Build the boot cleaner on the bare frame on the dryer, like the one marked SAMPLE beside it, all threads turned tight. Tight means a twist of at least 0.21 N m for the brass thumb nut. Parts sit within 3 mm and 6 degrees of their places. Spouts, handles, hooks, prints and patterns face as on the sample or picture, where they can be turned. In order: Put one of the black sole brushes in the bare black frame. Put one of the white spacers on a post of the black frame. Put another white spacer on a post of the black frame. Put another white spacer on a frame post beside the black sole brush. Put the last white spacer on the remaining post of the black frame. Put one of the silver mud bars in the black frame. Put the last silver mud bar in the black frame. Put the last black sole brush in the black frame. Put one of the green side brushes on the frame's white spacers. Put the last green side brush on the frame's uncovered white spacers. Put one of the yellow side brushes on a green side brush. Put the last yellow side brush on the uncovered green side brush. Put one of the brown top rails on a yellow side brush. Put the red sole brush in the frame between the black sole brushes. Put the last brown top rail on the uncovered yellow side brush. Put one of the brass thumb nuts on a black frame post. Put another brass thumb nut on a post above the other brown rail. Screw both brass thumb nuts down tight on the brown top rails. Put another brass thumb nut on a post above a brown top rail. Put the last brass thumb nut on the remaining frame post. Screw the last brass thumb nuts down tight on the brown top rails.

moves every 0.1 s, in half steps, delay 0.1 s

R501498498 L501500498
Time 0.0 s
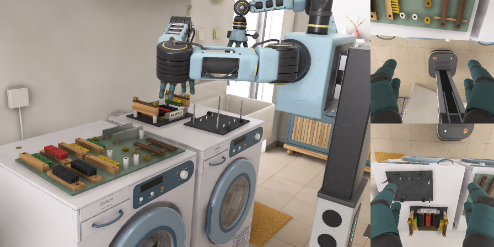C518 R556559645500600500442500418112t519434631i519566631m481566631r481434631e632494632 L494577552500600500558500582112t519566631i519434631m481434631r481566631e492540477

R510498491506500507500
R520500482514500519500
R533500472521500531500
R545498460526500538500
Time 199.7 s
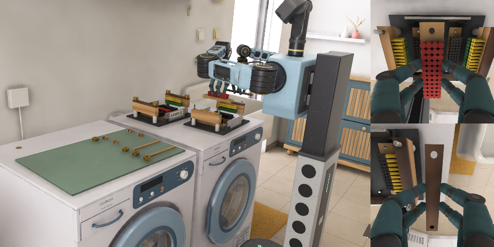C518 R578612732500600500557500582018t519485630i519518630m481517630r481483630e654569730 L546607694500600500557500582028t519521630i519478630m481478631r481522631e525563620

L516532512500502500500i501531485m501532485r501469486
L513560509i501531485m501532485r501469486
L507584502i501531485m501532485r501469486
L504600499t499482494i501531485m501532485r501469486
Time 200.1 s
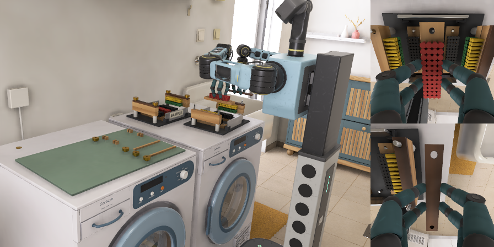C518 R578612732500600500557500582018t519485630i519518630m481517630r481483630e654569730 L548615696500600500558500582028t519521630i519478630m481478631r481522631e527566622

L501604496i501531485m501532485r501469486
L501588496i501531485m501532485r501469486
L501564498i501531485m501532485r501469486
L501536498i501530485m501532485r501469486
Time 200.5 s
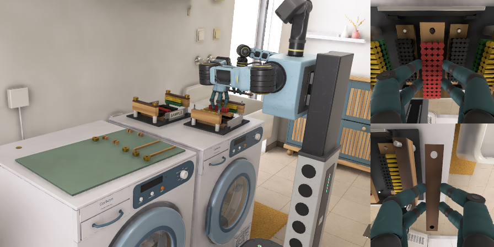C518 R578612732500600500557500582018t519485630i519518630m481517630r481483630e654569730 L548629696500600500558500582028t518522630i519478630m481478631r481522631e527573622

Li501530485m501532485r501469486
Li501530485m501532485r501469486
L499500496i501530485m501532484r501469485
Li501530485m501532484r501469485
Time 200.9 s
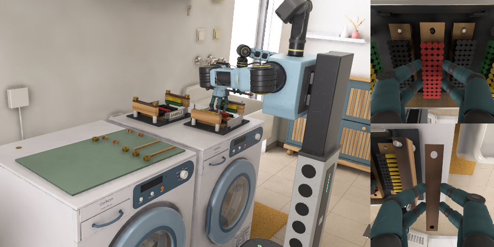C518 R578612732500600500557500582018t519485630i519518630m481517630r481483630e654569730 L548632696500600500558500582028t518522631i519478630m481478631r481522631e528574622

Rt500517493i500469483r500528486 Li501530485m501532484r501469485
Li501530485m501532484r501469485
L501500498500498500500i501530485m501532484r501469485
L501502498i501530485m501532484r501469485
L501504498i501530485m501532484r501469485
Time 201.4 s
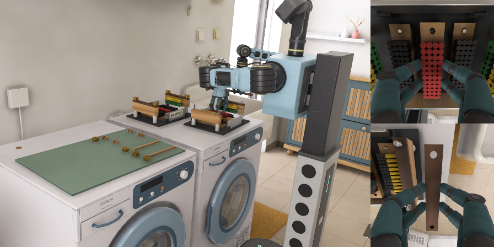C518 R578612732500600500557500582018t519484631i519518630m481517630r481483630e654569730 L548633696500600500557500582028t518522631i519478630m481478631r481522631e528574622

L501506496i501530485m501532484r501469485
L501508496i501530485m501532484r501469485
L501510496i501530485m501532484r501469485
L501510496i501530485m501532484r501469485
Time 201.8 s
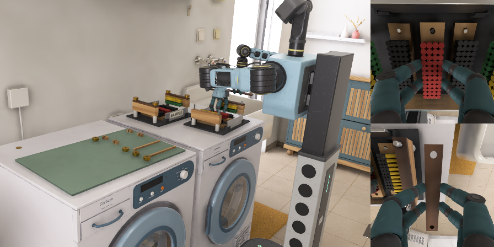C518 R578612732500600500557500582018t519484631i519518630m481517630r481483630e654569730 L548634696500600500557500582028t518522631i519478630m481478631r481522631e528575622

L501508498i501530485m501532484r501469485
hold
hold
hold
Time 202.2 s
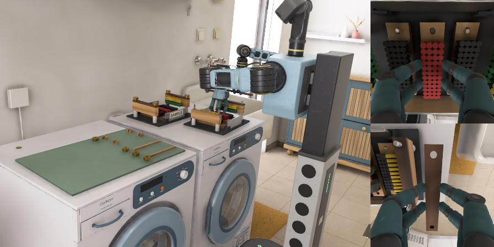C518 R578612732500600500557500582018t519484631i519518630m481517630r481483630e654569730 L548635696500600500557500582028t518522631i519478630m481478631r481522631e528575622

L499504496
L499508496
L499514496
L501514498t500486496i501524490m501525490r501476490
L501510498t500495499i500508498m500509498r500492498
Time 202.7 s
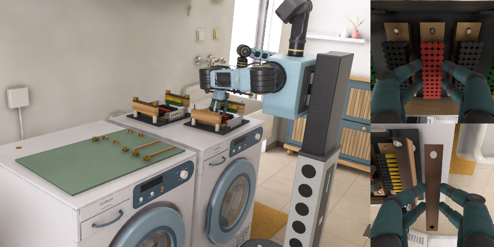C518 R578612732500600500557500582018t519484631i519518630m481517630r481483630e654569730 L548637696500600500557500582028t518522631i519478630m481478631r481522631e528576622

Lt500501500i500499500m500499500r500501500
Lt500503500i500497500m500497500r500503500
Lt500504500i500497500m500497500r500503500
hold
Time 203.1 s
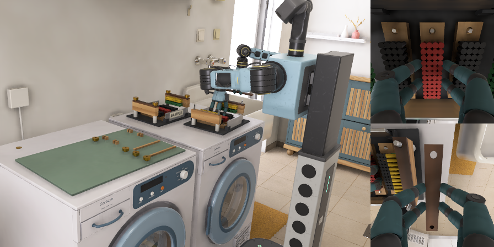C518 R578612732500600500557500582018t519484631i519518630m481517630r481483630e654569730 L548638696500600500557500582034t518525631i519475631m481475631r481525631e528577622

Li500499500m500498500r500502500
Lr500502500
Li500499500
Lt501501500m500499500
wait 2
L501484496
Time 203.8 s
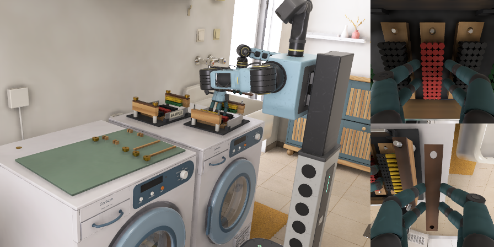C518 R578612732500600500557500582018t519484631i519518630m481517630r481483630e654569730 L548638696500600500557500582038t519527631i519473631m481473631r481527631e528577622

L501466496
L501436496
L499412496t500499500m500502500r500498500
R498498494 L496394495t500496499i500506499m500507498r500493498
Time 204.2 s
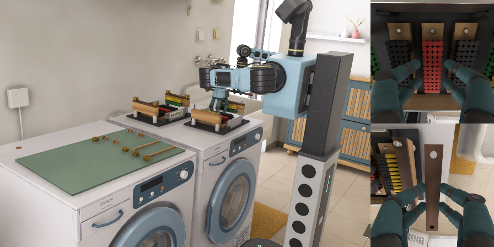C518 R578612732500600500557500582018t519484631i519518630m481517630r481483630e654569730 L548628696500600500557500582038t519527631i519473631m481473631r481526631e527573622

R495498491 L490390488t499500500i500500501m500501500r500499500
R485498477 L469406471500504500500t500500501m500499500r500501500
R475498463 L444432450500506500500t500501501i500498501
R462498448 L417460430500510500500
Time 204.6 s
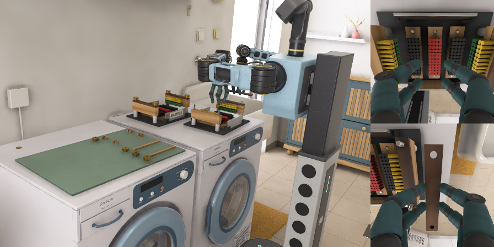C518 R576612730500600500557500582018t519484631i519518630m481517630r481483630e652569730 L544615693500600501558500581037t519526631i519474631m481475631r481525631e523566619

R453498439500498500500 L401482416500512500500
R450498433 L392494408500514500500
R451498431 L389500405498514501500
R451498431 L389500405498514501500
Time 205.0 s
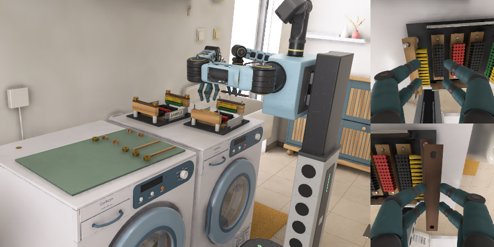C518 R568612720500600500557500582018t519484631i519518630m481517630r481483630e643571730 L528612679500600501564499577036t519526631i519474631m481474631r481526631e511565604

R451498431 L391500404498514501500
R449498431 L391500404498514501500
R449500431500498500500 L389500405500514500500
R449500431 L389500405500512500500
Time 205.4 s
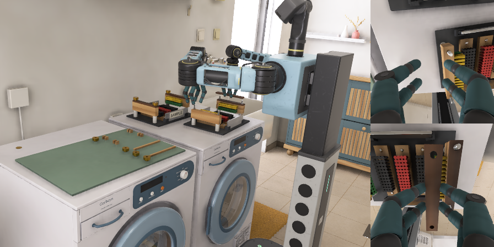C518 R560612709500600500557500582018t519484631i519518630m481517630r481483630e633572729 L510612665500600501570499572036t519526631i519474631m481474631r481526631e504566588

R451500431 L390500407500512500500
R452498433 L392500406498512501500
R452498433 L392498406498514501500
R450498433501498502500 L392498406498514501500
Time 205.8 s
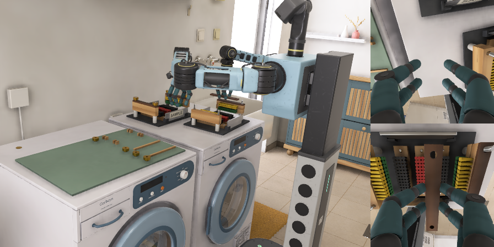C518 R552612698500600500556500583018t519484631i519518630m481517630r481483630e621572727 L492612650500600501575499567036t519526631i519474631m481474631r481526631e502566573

R450498433 L390498407498514501500
R452498433 L390500407498514501500
R452498433 L392500406498514501500
R452500433r501529485 L392500408501514502500
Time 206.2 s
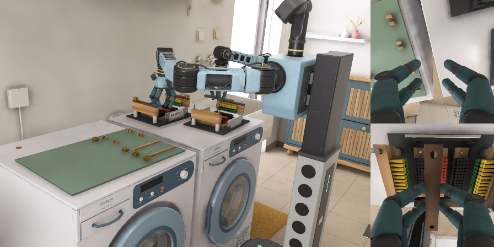C518 R544612687500600500555500583018t519484631i519518630m481517630r481483630e610572722 L474612635501600500580499560036t519526631i519474631m481474631r481526631e502566564

R452500435 L392498408501514502500
R452498435 L392498408501512502500
R453498437499498502500 L395498409499512502500
R456502440 L403498416499512502500
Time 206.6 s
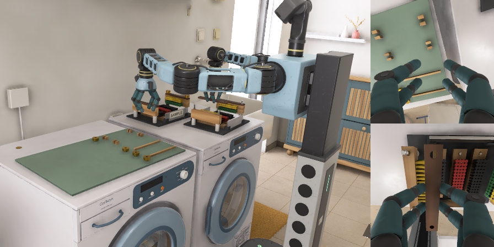C518 R535612677500600500555500583018t519484631i519518630m481517630r481483630e600571715 L456612620501600501584499555036t519526631i519474631m481474631r481526631e502566559

R462510446 L414498427499512502500
R474520462 L439498449
R487528477 L466498470
R497524490500500500500 L488496489
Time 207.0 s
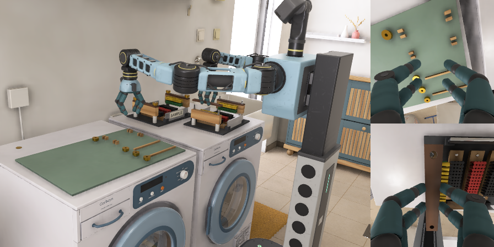C518 R530615669500600500555500584018t519484631i519518630m481517630r481483630e594572710 L444613610501600501587499550036t519526631i519474631m481474631r481526631e502565560

L499496496
hold
hold
hold
hold
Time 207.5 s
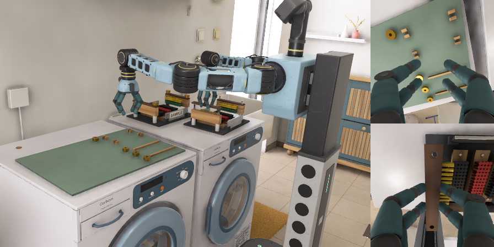C518 R530617669500600500555500584018t519484631i519518630m481517630r481483630e594573709 L444612609500600500587500550036t519526631i519474631m481474631r481526631e502565560

hold
hold
R505498503 L506498505
R506498505 L508496506
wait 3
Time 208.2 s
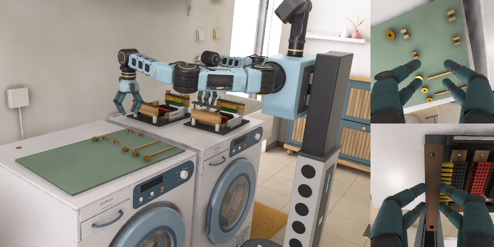C518 R530617670500600500555500584018t519484631i519518630m481517630r481483630e595573710 L444612610500600500587500550036t519526631i519474631m481474631r481526631e502565560

hold
R504502499
R504504499
R504508499
R502510499
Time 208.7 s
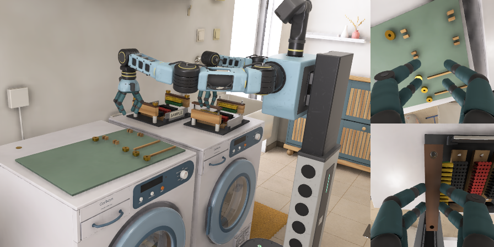C518 R530617670500600500555500584018t519484631i519518630m481517630r481483630e595573710 L444612610500600500587500550036t519526631i519474631m481474631r481526631e502565560

R502516499
R504520499
R504524501
R504526501
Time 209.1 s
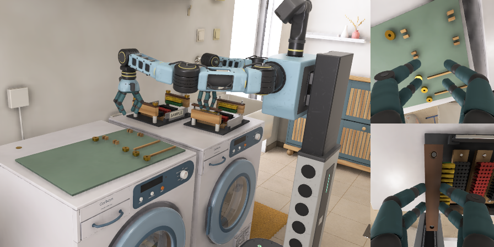C518 R530621669500600500555500584018t519484631i519518630m481517630r481483630e595575710 L444612610500600500587500550036t519526631i519474631m481474631r481526631e502565560

R502522501
R502518501
hold
hold
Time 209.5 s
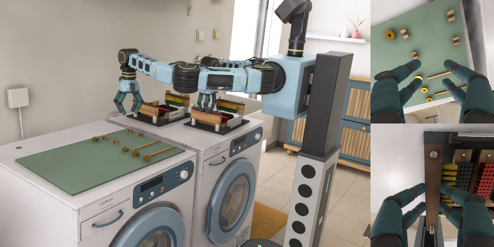C518 R530623670500600500555500584018t519484631i519518630m481517630r481483630e595576710 L444612610500600500587500550036t519526631i519474631m481474631r481526631e502565560

R504502499
hold
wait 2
R504504499
R502506499t500514494i501477489m501477489r501523489
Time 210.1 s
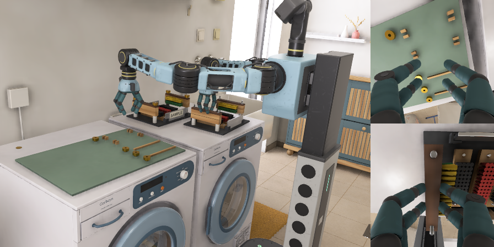C518 R530624670500600500555500584018t519484631i519518630m481517630r481483630e595576709 L444612610500600500587500550036t519526631i519474631m481474631r481526631e502565560

Rt500505498i500492497m500492497r500508497
Rt500499500i500501500m500501500r500499500
Rt500497500i500503500m500503500r500497500
R504506501t500495500i500505500m500505500r500496500
Rt500493500i500507501m500507501r500494500
